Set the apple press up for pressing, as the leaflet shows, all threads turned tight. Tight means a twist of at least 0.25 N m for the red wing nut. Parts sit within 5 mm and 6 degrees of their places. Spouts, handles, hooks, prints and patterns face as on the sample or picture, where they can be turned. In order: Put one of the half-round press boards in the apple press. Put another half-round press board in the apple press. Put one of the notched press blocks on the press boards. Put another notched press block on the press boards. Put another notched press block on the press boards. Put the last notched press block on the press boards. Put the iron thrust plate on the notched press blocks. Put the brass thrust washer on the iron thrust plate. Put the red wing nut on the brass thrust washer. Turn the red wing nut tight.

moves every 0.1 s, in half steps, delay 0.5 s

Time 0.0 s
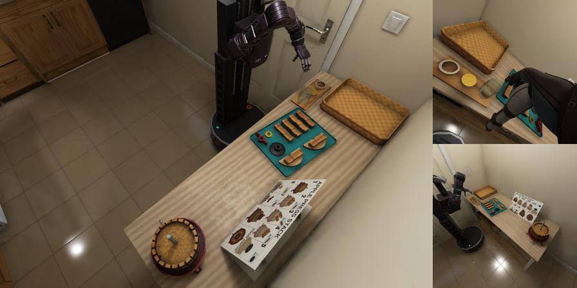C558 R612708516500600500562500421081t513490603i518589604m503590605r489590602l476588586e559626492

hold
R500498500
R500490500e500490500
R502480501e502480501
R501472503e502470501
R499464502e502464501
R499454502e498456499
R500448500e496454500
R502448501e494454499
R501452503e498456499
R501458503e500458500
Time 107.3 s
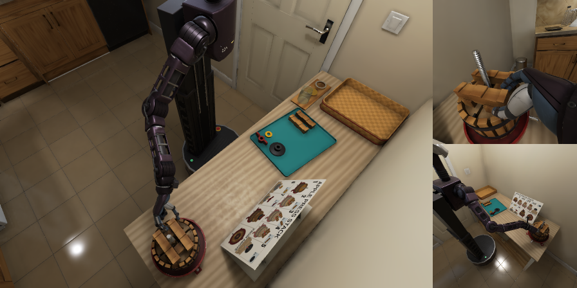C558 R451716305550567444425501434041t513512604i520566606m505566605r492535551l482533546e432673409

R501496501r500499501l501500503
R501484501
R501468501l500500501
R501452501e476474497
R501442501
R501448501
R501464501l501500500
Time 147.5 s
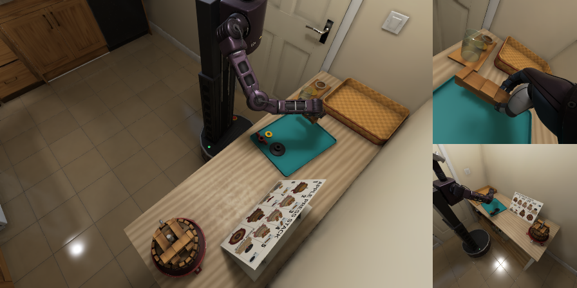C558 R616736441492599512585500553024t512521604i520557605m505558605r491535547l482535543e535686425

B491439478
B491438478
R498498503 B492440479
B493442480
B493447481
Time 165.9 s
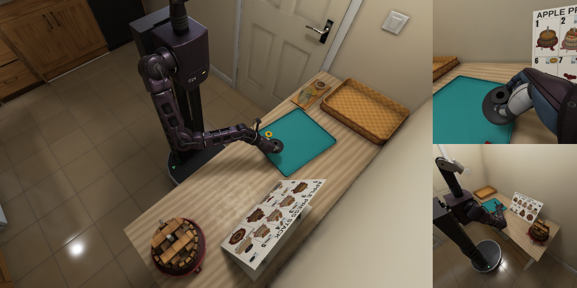C558 R559728395561569540555500417018t512518604i513560605m506538553r491535547l482535543e452702387

R406444409500526500500e416458465
R405442411500526500500e416452470
R406442409500526500500t505521494r500501500e419448473
R406442409500526500500e421442477
R406442409498528499500e421436482
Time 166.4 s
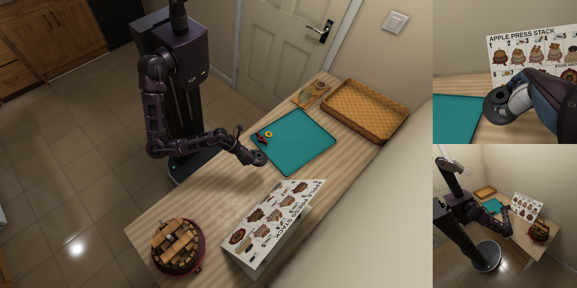C558 R534714370568568527536500407018t511518604i513560605m506538552r491535547l482535543e429696377

R405442411498526499500e424428485
R405444411500524500500e426420489
R406448409500522500500e430416494
R406450409500522500500e436416501
R406456409500524500500e445418504
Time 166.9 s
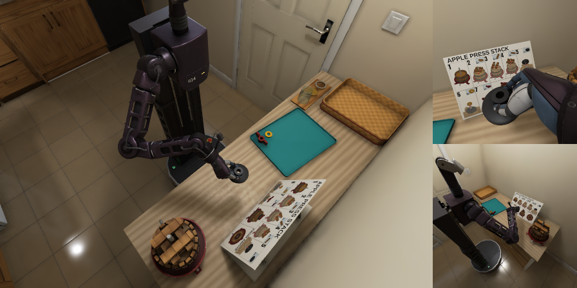C558 R509700345573568510513500401018t513518604i513560605m506538552r491536547l482535543e408682370

R408462410498524499500e456420505
R415472419497522501500
R428480433499518502500
R444488448500516500500
R458494461500512500500
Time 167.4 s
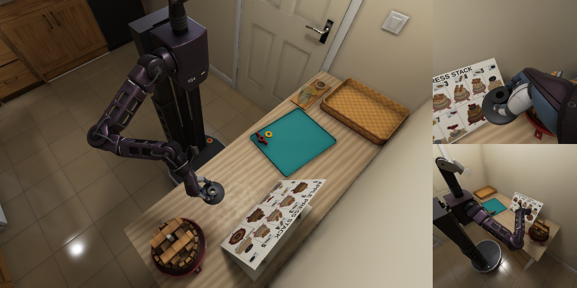C558 R482686317573568493490501401018t514518604i513560605m506538552r491536547l482535543e390660369

R460498462499508502500t502521494
R453500456499508502500
R447502450500508500500
R446506449500510500500
R460512462498510499500
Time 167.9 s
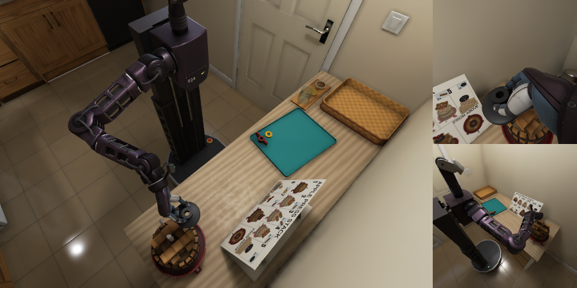C558 R466683302572568483477501403018t514518604i513560605m506538552r491536547l482535543e385649370

R478516481
R491510495499504502500
hold
hold
hold
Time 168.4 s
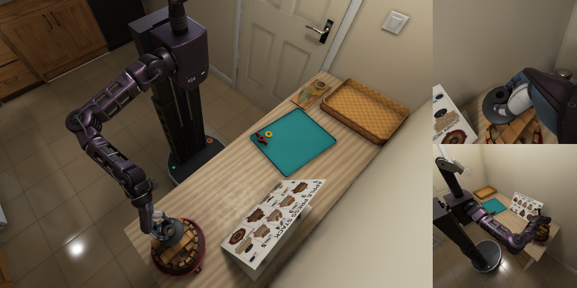C558 R454685289570568478469501405018t513518604i513560605m506538552r491536547l482535543e384647371

hold
hold
hold
R503494506
hold
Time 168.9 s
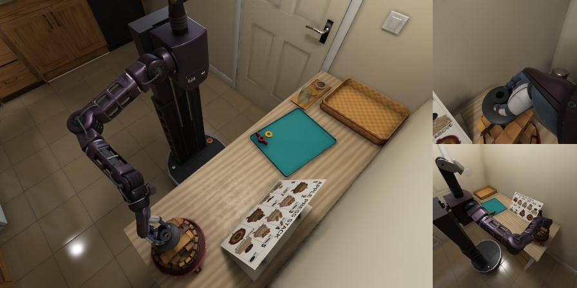C558 R452687288569568477468500405018t513518604i513560605m506538552r491536547l482535543e384648371

hold
hold
hold
hold
R501496503
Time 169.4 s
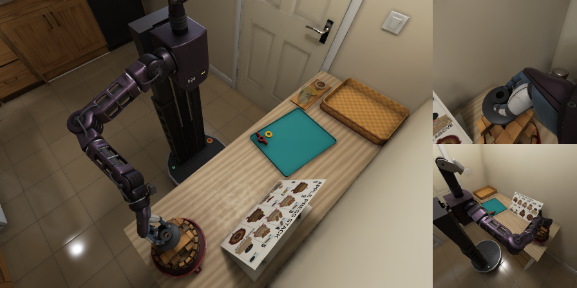C558 R453687289569568476468500405018t513518604i513560605m506538552r491536547l482535543e384648371

hold
hold
R500498504
R500502504
R502506505
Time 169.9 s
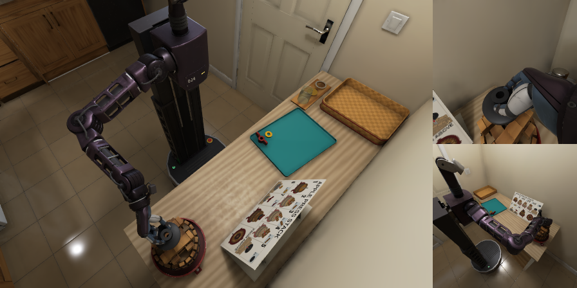C558 R453687289569568477468500405018t513518604i513560605m506538552r491536547l482535543e384648371

R502510505
R503510504
R501508503
R501506503
R500508504
R500508504
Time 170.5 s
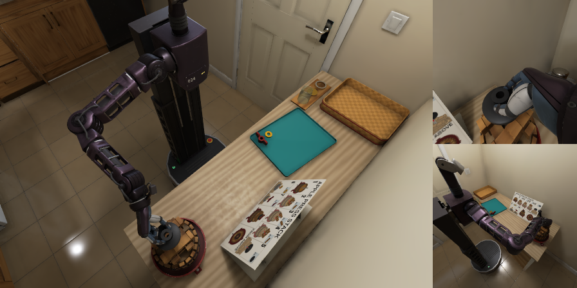C558 R453689289569568477468500405018t513518604i513560605m506538552r491536547l482535543e384649371

R501504503
R501500503
hold
hold
R500498504
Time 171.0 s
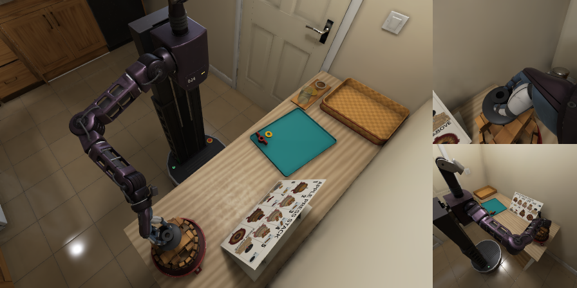C558 R453692289569568476468500405018t513518604i513560605m506538552r491536547l482535543e385651371

R500512504
R503528504
R503540504
R501542503
R501534503
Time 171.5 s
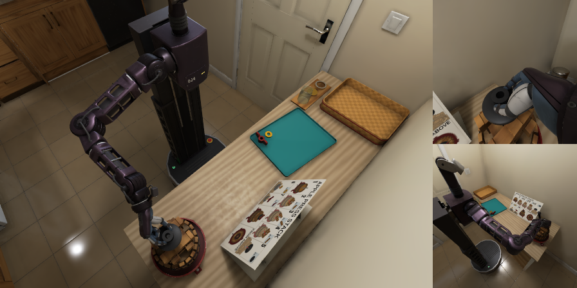C558 R453692289569568476468500405018t513518604i513560605m506538552r491536547l482535543e385651371

R500522504
R500508504
hold
R501496503
hold
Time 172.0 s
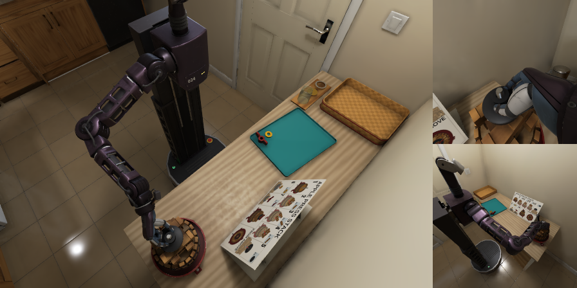C558 R453702289569568477468500405018t512518604i513560605m506538552r491536547l482535543e387658371

hold
R501498503t503519495i502483496
Rt502510499i501493500m500500502
Rt501495502i500509502m500499505r500500501l500500501
Rt501481501i500523500m500499507r500498505l500500502
Rt500476500i500526498m499499507r500498507l501497504
Rt500479498m499500505l501497505
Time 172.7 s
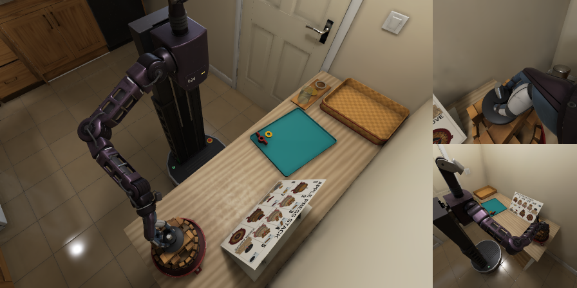C558 R453704289569568476468500405018t513518604i512560605m506538552r491536547l482535543e387659371

Rt500486497i501508497m500500503r500500504l501499505
Rt500493498
Rm500500501l500500501
Rl500500501
hold
hold
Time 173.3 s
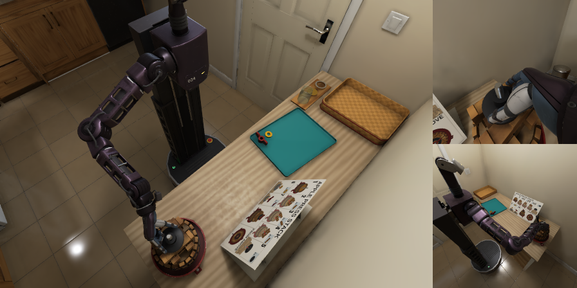C558 R453704289569568476468500405054t513495605i512587604m505536561r491534554l482532547e387659371

R501480503t500508501i500493498
R501460503t500512497i500488491
R505436507500498500500t500513494i500488490
R511426513502494501500t500512488i500492488
R525434530501488503500t500506492i500498494
R541454550501484503500t500504493i500498496
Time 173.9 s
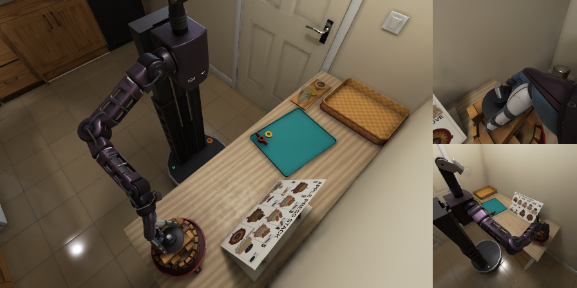C558 R453703289569568476468500405057t513491604i513585605m505536562r491534555l482533550e387659371

R559476576500480504500t500502499i500498499
R572492593502474505500t500506500i501494499m500500498r500500499l500500499
R583504603502468505500t500501499i499500500m500501500r500500501l501500500
R587514607502466505500l501500500
R589524608501464507500i499503500m500500501r500500501e517546494
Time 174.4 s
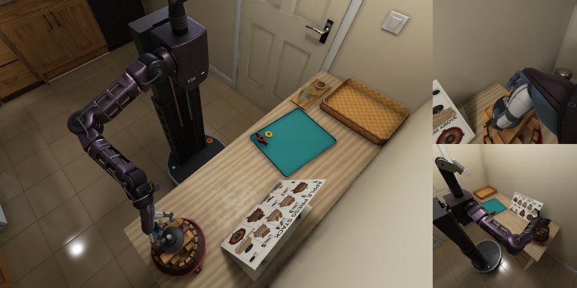C558 R457687295570569482475500403033t513507593i513570592m505536562r491534555l482533550e384647371

R587532607501464507500e525554491
R585538606499466506500
R584542604499468506500
R584546604499468506500
R584550604499466506500
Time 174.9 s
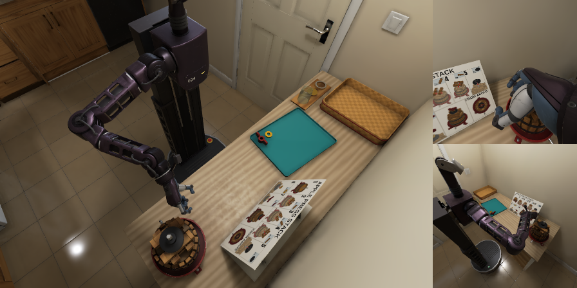C558 R478689322568573501501500400031t513509592i513569592m505537562r492534556l483533550e385652370

R584552604499464506500
R584552601498464508500
R582550600496464507500
R583550603496462507500e580552508
R583552603496462507500e584546510
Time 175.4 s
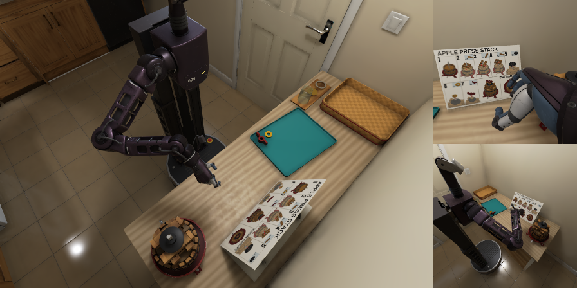C558 R502702352559578521534500406031t513509591i513569592m505537562r492534556l483533550e399673369

R584552604494464506500e589544517
R583550603495466504500
R582550605495466504500
R581550602495466504500
R582552605495468504500
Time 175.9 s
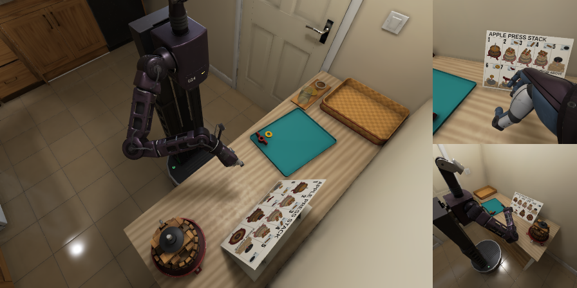C558 R521715377545582535561500421031t513509591i513569592m505537562r492534556l483533550e420689371

R582552605495472504500e596520546
R582552605495478502500e595516552
R579552601496480500500
R573554595497480501500
R563550580496482503500
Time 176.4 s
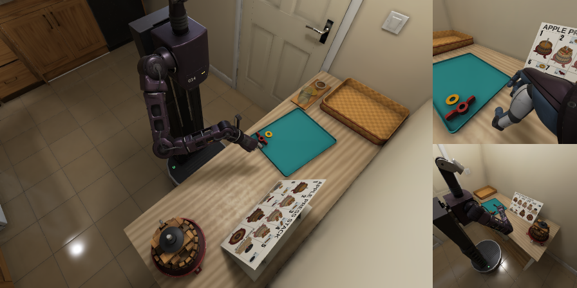C558 R542729404530585543582500443031t513509591i513569592m505537562r492534556l483533550e445698380

R548544561496484503500
R530538537497486501500e545482522
R515530518498490499500e531480501
R506518506e516488495
hold
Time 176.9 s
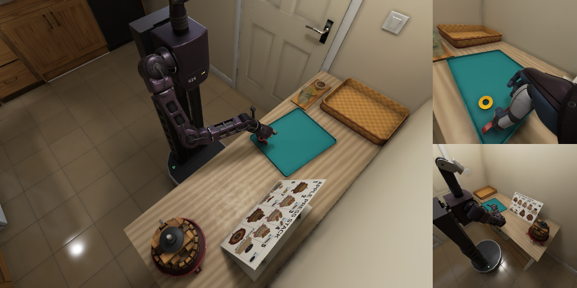C558 R562743429519587545592500461031t513509591i513569592m505537562r492534556l483533550e468701395

hold
hold
hold
hold
hold
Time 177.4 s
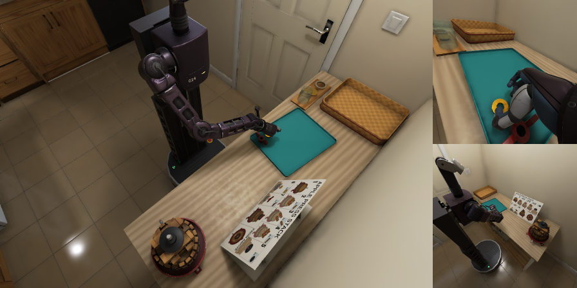C558 R566749435515588545595500468031t513509591i513569592m505537562r492534556l483533550e476697398

R498502499
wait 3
R499512502e504496500
R499528502e511492501
R500540500
R500546500
R499538502
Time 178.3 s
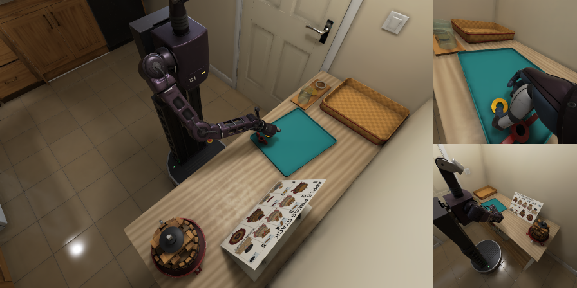C558 R566749434516588545595500468031t513509591i513569592m505537562r492534556l483533550e475697398

R499528502
R500522500
R500518500
hold
R499504502t498500500
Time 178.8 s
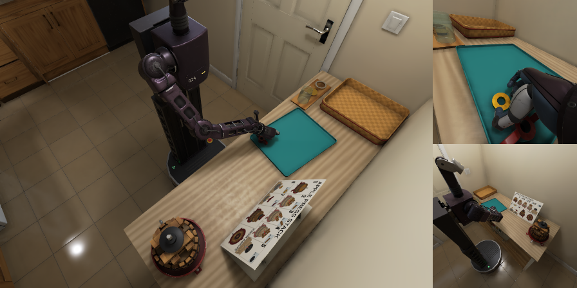C558 R566758434515588545595500468031t513509591i513569592m505537562r492534556l483533550e477697401

hold
hold
Rt499503500i501495500
Rt501511499i502489500
Ri502489500
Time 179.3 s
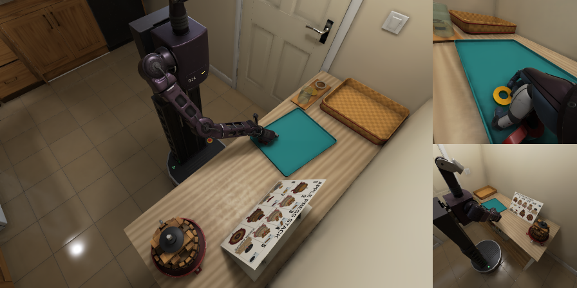C558 R566762434516588545595500468031t514509591i513569592m505537562r492534556l483533550e478697403

Rt500505500i500495500
Rt499500500i500498499r500500499
R500504500t499504499i500494498m500500498r500500498l500500498
Rt500509498i502490496m500500497r500500497
Rl500500498
Rt500511498i502489497m500500497r500500498l500500498
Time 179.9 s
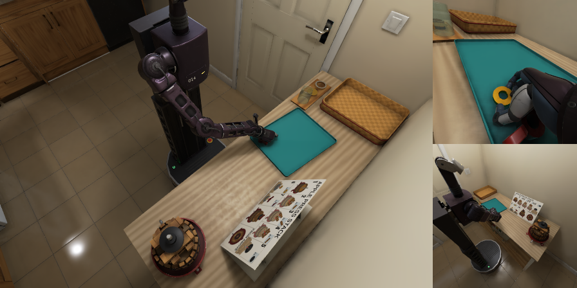C558 R566762434516588545595500468022t514515591i514562592m505537562r492534556l483533550e478698403

Rr500500498
Rm500500497r500500498l501500498
Ri501489496r500500498
Rm500500497r500500498l500500498
hold
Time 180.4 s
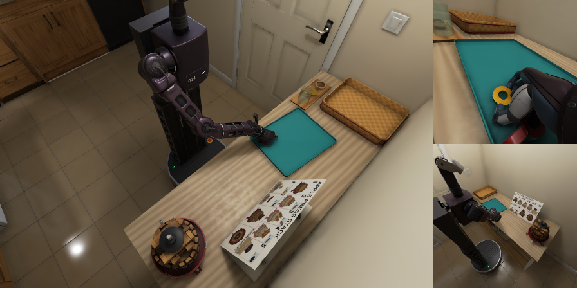C558 R566762434515588545595500468022t514515591i514561592m505537558r492534552l482533547e478698403

R500492500m500500498r500500498l500500498
R500476500
R500448500t500509497i502491497m500501498r500501498l500501499
R498420499500502500500t500506498i501494498
R491398491500504500500t500505498e483484447
R482380479500508500500t500506498i501493498r500501499l500501499e480478437
R468376462500512500500t500507498i501492498e471474432
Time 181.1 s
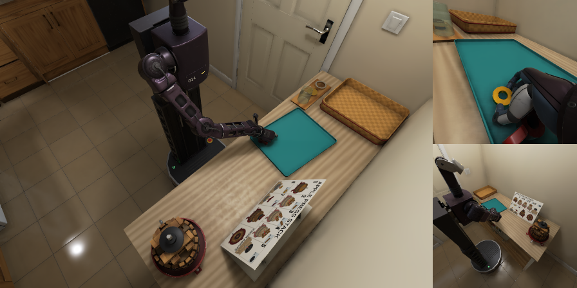C558 R566760434515588545595500468022t514515591i514561592m505537554r492534549l482533544e478698402

R454384443500514500500t500508498i501491497
R439400425502514501500t500509497i501490496r499501499
R428420412502514501500t500510497i502489496
R422436402499514502500e418466425
R418448395499514502500e409460429
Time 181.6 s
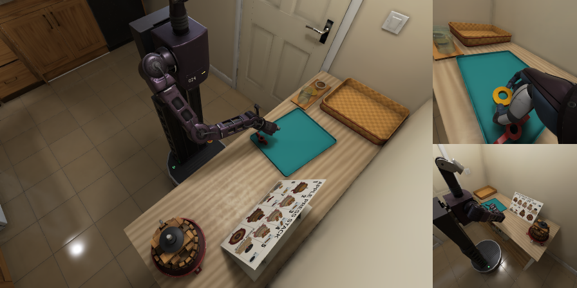C558 R563737431518588544593499464022t514515591i514562592m505538553r492535548l482534543e472694388

R418454395502514501500e401458439
R418454393502516501500e394454448
R417456394500516500500e393446457
R415454394500516500500
R418454395500516500500
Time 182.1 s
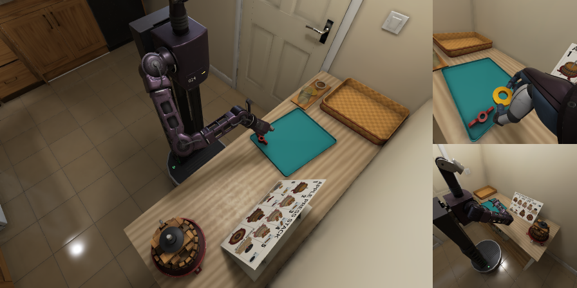C558 R546714409523588541587499451022t513515591i514562591m505538553r491536547l482535542e453686369

R418454395499516502500
R418456395499516502500
R417454394500516500500
R418454395500516500500
R418454395500516500500
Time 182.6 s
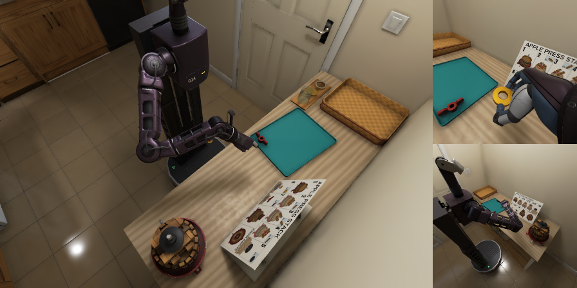C558 R524703380529588538579500439022t513515591i514562591m505538553r491536547l482535542e425672359

R418456395499516502500
R418458395499516502500
R418460395500514500500
R418464393500514500500
R418470395500514500500
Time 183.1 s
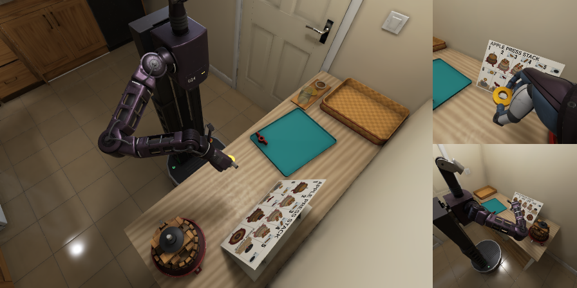C558 R502691352534588533570500428022t513515591i514562591m505538553r491536547l482535542e402655360

R423476403500514500500
R433482415499512502500
R448492433499510502500
R458496447499508502500
R465500456499508502500
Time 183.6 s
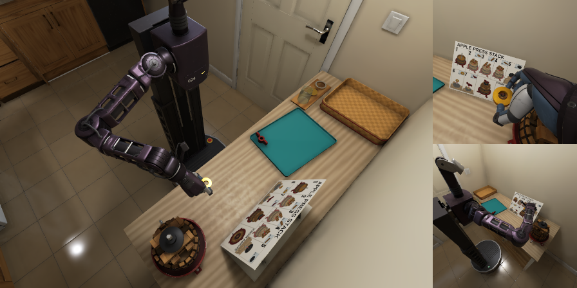C558 R480681323538588528560500420022t513515591i514562591m505538553r491536547l482535542e392647364

R461506451500508500500e511500492
R453518440498508499500t501510497
R453534440497508501500
R463552452499508502500
R479556472500508500500
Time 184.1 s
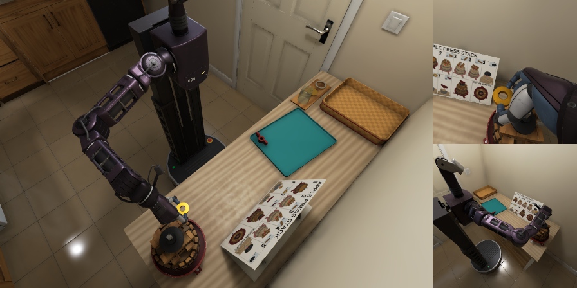C558 R464678302540588525551500414022t513515591i514562591m505538553r491536547l482535542e393647364

R491548491
R499530502499502502500
Rt501507498i501492498
R501502503t501504499i500495499
hold
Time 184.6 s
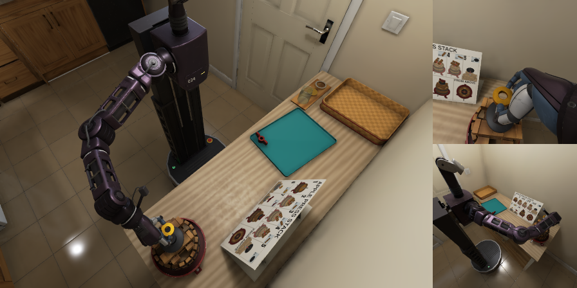C558 R454686289542588522546500411022t514515591i514562591m505538553r491536547l482535542e398650361

R501498503
Rr500500501l500500501
hold
R502496505
hold
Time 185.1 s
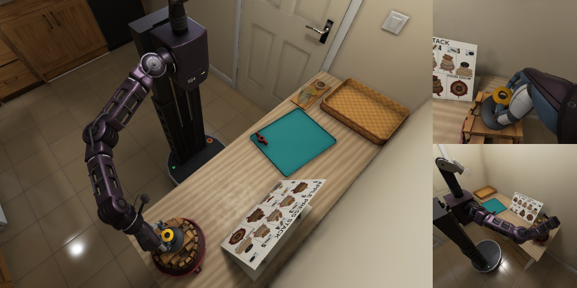C558 R453692288542588521544500410022t514515591i514562592m505538553r491536547l482535542e398652361

hold
R503498504
hold
R501498503
hold
hold
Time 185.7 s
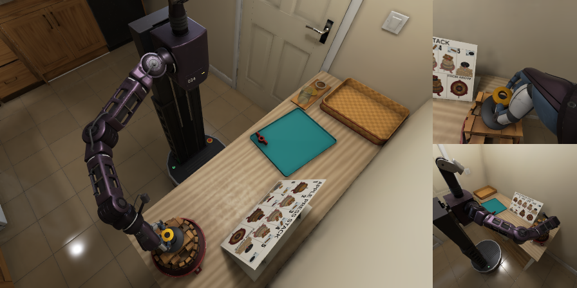C558 R454692289542588521545500410022t515515591i514562592m505538553r491536548l481535543e398652361

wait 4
R501502503
R502506501
R502510501
R502510501t499504498m500500501
R501510503
R501508503
R503510504
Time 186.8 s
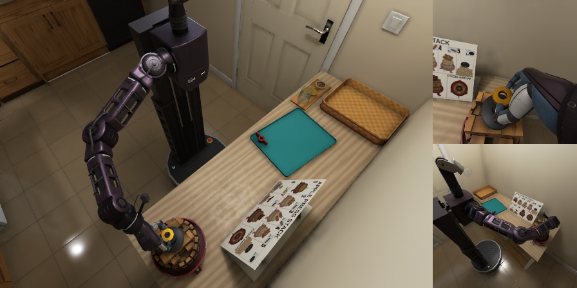C558 R454692289542588521544500410022t515515591i514562592m505538553r491536548l481535543e398652361

R503510504
R501510503t500505499i501493498
R501508503t500506498i502492497m500500499r500500499
Rt500507498i502491497
Rt500509498i502490497l500500499
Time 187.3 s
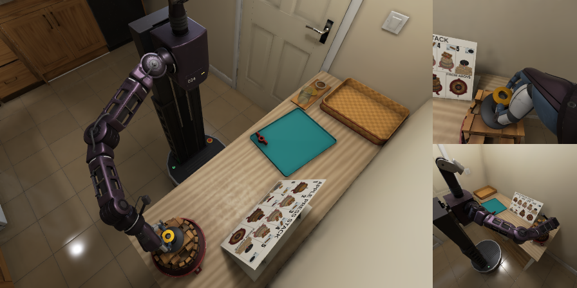C558 R454695288542588521544500410022t514515591i513562592m505538554r491536548l481535543e399653361

Rt500510497i501489496
hold
Rt501510497
R499508502
R499520502
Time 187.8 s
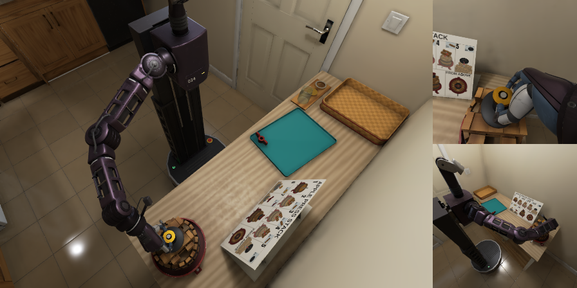C558 R454698288542588521544500410022t514515591i514562592m505538553r491536547l481535543e399654361

R501524503
R503518504
R503510504
hold
hold
